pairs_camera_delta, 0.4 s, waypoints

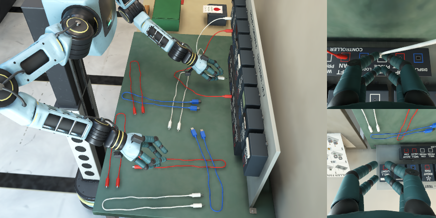R -11 154 1030, 85 40 35, 9 -76 64, 14, tips 19 -15 131, 19 15 131, -19 15 131, -19 -15 131. L 248 -160 1467, 85 40 36, 8 -76 65, 3, tips 18 7 132, 19 -11 132, -19 -7 131, -19 6 131. Base. Camera 1112, 0 -65 -76

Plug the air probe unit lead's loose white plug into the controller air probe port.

R: position x=+0 y=+0 z=+0 grip=+1 thumb thumb_x=+0 thumb_y=-1 thumb_z=+0 index index_x=+0 index_y=+1 index_z=+1 middle middle_x=+0 middle_y=+1 middle_z=+1 ring ring_x=+0 ring_y=-1 ring_z=+0 | L: position x=+7 y=-3 z=+1 rotation rx=+0.1 ry=+1.4 rz=-1.8 grip=-3 thumb thumb_x=+0 thumb_y=-5 thumb_z=-2 index index_x=+0 index_y=+7 index_z=-2 middle middle_x=+0 middle_y=+4 middle_z=-1 ring ring_x=+0 ring_y=-3 ring_z=-1 | base forward=+0 left=+0 turn_left=+0.0
